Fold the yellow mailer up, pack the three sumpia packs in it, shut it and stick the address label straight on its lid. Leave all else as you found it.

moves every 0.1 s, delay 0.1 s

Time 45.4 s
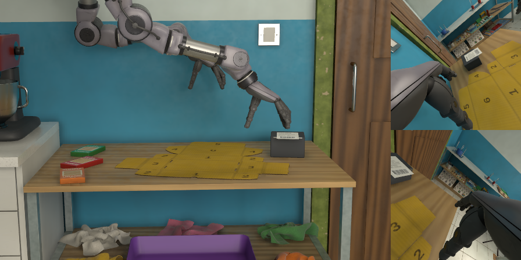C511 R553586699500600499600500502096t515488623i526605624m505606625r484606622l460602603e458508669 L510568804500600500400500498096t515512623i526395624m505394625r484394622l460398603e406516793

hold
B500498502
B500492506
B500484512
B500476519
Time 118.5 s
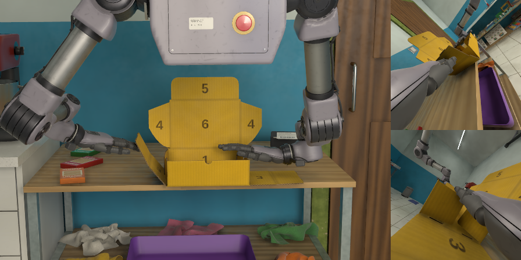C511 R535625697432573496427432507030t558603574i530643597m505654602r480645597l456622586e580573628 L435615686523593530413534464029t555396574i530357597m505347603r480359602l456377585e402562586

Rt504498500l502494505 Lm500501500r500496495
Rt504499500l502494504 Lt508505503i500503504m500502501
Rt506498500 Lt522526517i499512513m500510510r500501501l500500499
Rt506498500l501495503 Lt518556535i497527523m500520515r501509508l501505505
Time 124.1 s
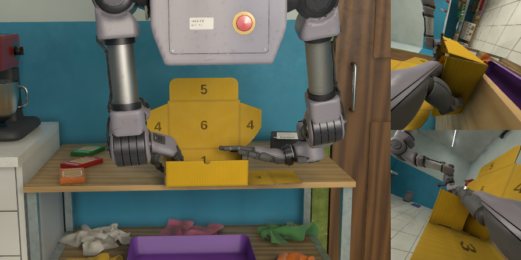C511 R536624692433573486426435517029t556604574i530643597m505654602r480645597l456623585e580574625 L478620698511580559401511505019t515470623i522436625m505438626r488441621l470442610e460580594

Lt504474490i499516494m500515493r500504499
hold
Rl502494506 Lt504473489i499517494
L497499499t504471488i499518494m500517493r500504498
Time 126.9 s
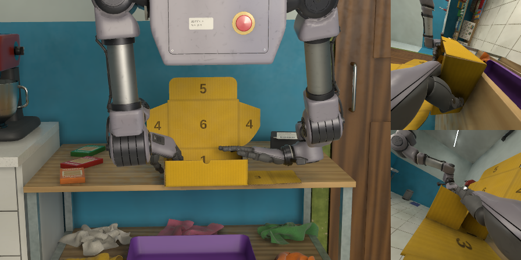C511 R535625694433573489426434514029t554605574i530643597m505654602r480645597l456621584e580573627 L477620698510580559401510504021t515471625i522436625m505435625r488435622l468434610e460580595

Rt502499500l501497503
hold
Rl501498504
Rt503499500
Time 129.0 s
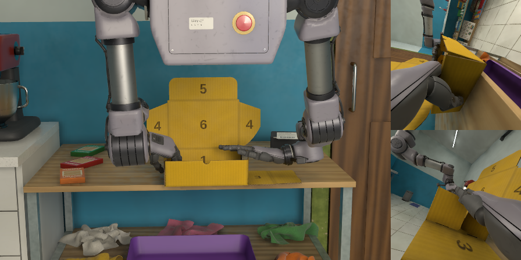C511 R535624694432572488427434515030t556604574i530643597m505654602r480645597l456622585e580573627 L476620699510580559401510504014t515467625i522439626m505438626r488439622l469439610e459580595

Rt499500501l502495506 Li499506500m500506500r501506500l501507500
Rt502499501l502494506 L498500499i499506500m500505500r500503500l500502499
Lt500501500i500500499m500506499r500500499
Rt498501500 L497501500500500500500t500496499i500504498m500502498r500502499l501503499
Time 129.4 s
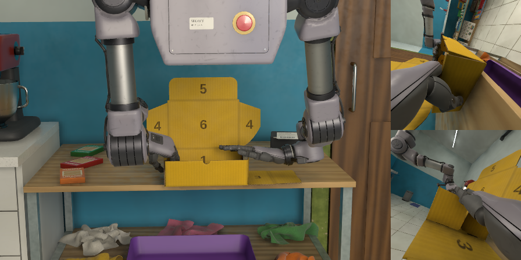C511 R535624694432572488427434515030t557603575i530643597m505654602r480645597l456621586e580573627 L476620699511580559401510504009t515468624i521444626m505444626r488443622l470442610e458580595

Lt502480493i499513495m500506497r500504498l500502500
Rl502495506 Lt504466484i498520491m500510494r500505498
Rt498501500l502495506 Lt505463480i498523489m500512494r500506498l500504499
R499507498l502495506 L497500499l500505499
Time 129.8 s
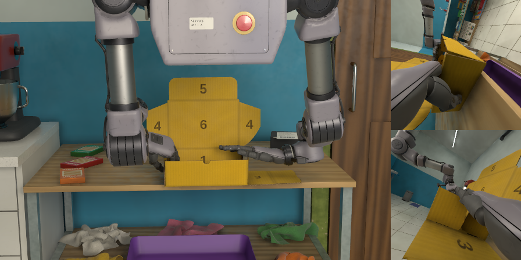C511 R535624694432572488427434515030t556604575i530643597m505654602r480645597l456621586e580573626 L476620699511580559401510504004t515464623i521445625m505445625r488444621l470443610e458580595

Rl502495505 Li498523489m500513494l500505499
Rt500500499l502495505 Ll500505499
Rt500500499l502496505 L497501499i498524488r501506497l500505499
Rt499500500l502495506 L497504500
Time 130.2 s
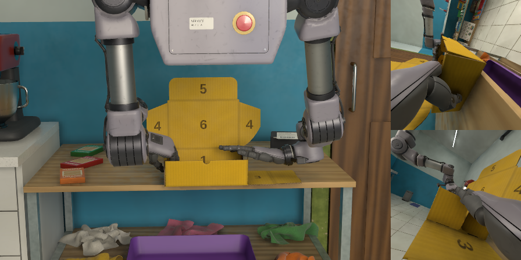C511 R535625694432572488427434515029t554604574i530643597m505654602r480645597l456621586e580573626 L476620699511580559401510505003t514463623i521446625m505445625r488444622l470443610e458580595

Rl502495506 L497507499
Rt500500501l502495506 L497509499
L497511499
L497513499t506464480i498523488m500512494r500505498
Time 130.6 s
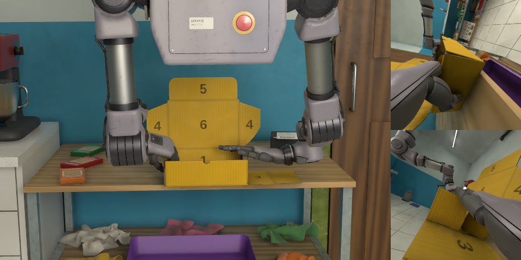C511 R535624694432572488427434515029t555604575i530643597m505654602r480645597l456622585e580573627 L476621699511579560401510505003t514463623i521446625m505445625r488444621l470443610e458580595

Rt501500500l502495506 L497515499
Rl502495506 L497517499
Rt499500500l502495506 L497518499
Rt498501500l502494507 L497520499
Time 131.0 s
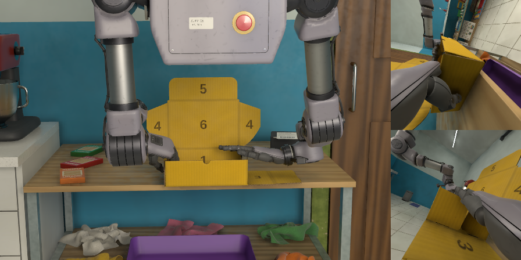C511 R535624694432572488427434515030t556604575i530643597m505654602r480645597l456623585e580573627 L476621699511579560401511505003t513463622i521446625m505445625r488444621l470443610e458580595

Rt500500499l502494507
Rt501500500l502494507
Rl502494507
Rl502494507
Rl502494507
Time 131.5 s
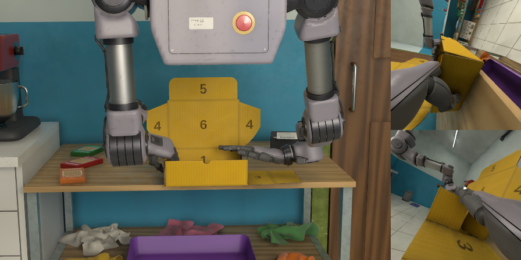C511 R535624694432572488427434515029t556604574i530643597m505654602r480645597l456622585e580573627 L476621699511579560401511504002t513462622i521445625m505445625r488444621l470443610e458580594

R500505497 L497518499
R500500497 L498514499499500500500
R509492495495501498500l502495506 L498511499
R523483491498502495500l502495505 L499508499500500500500
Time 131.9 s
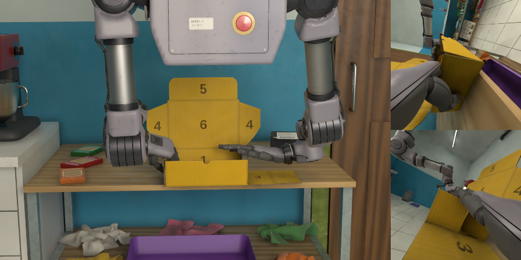C511 R535623694432573487426434516029t556604574i530643597m505654602r480645597l456620588e580574626 L476621699511579560401511504003t513462622i521445625m505445625r488444621l470443610e458580594

R536480488501503493500l501497503 L499506498
R544486488505504491500l499503496 L499506496
R548492489507504489500 L500507494500501500500
R550495488508504488500l499505495 L500507492
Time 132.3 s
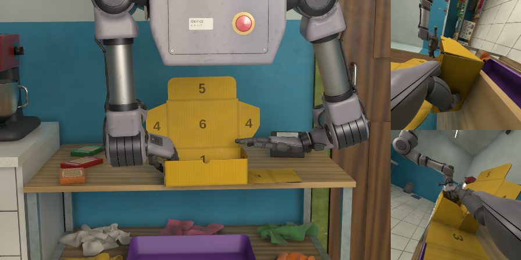C511 R552617689442581495419443517029t556604574i530643597m505654602r480645597l457618590e592574615 L476621699511579561401510505003t513463622i521445625m505445625r488444621l470443610e458580594

R545499490507503488500l499503496 L500506492
R540505494506500486500
R527512501504496485500
R510520507502493485500
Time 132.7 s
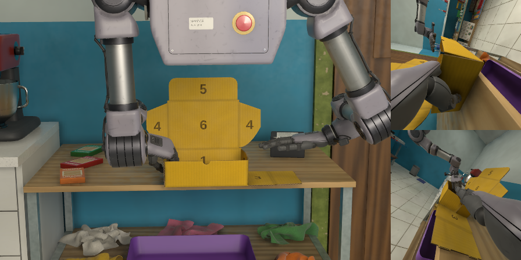C511 R572618687459591504410459514029t556604574i530643597m505654602r480645597l456621585e608568606 L476621697511579561401510505003t513463622i521445625m505445625r488444621l470443610e458580593

R490521508500493488500
R471517504499496492500
R461512501499498495500
R457509499499499497500
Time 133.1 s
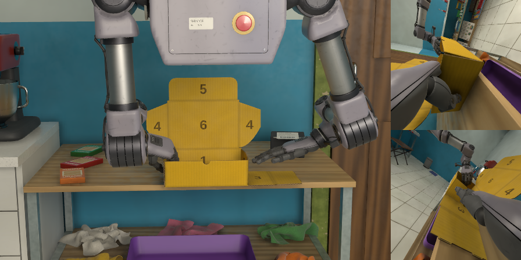C511 R566625690473596502404473506029t556604574i530643597m505654602r480645597l456622585e597573611 L476621697511579561401510505003t513463622i521445625m505445625r488444621l470443610e458580593

R456506499m500498502 L500507496499500499500
R456504498500500499500
R456504498i500499501m500501498
R457504498i500499502m500502498
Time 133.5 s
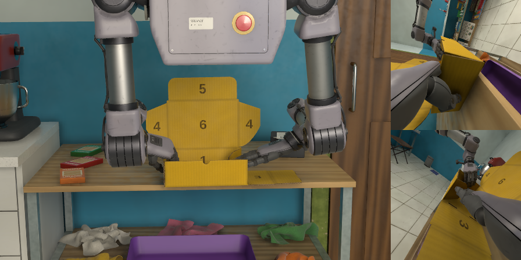C511 R547628690476597501403476506028t556604574i530643597m505652604r480645597l456622585e578578612 L476621697512579560401511505003t513463622i521445625m505445625r488444621l470443610e458580593

R467503499i500500501l500501500
R485502499i500501500
R498501498m500501499l500500501
Rm500501498l500501499
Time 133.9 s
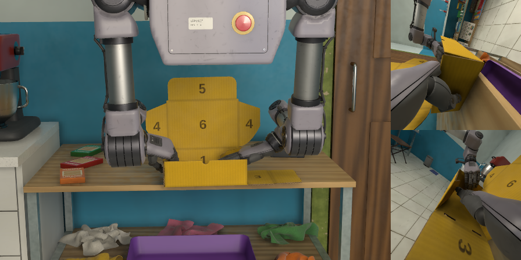C511 R536629690476597501403476506030t555604574i530643597m505654602r480645597l456623585e565578612 L476621697512579560401511505003t513463622i521445625m505445625r488444621l470443610e458580593

Ri500501498l500499500
Rl500500499
Rm500501498
R501501498t501499500i500501498m500501498l501500500
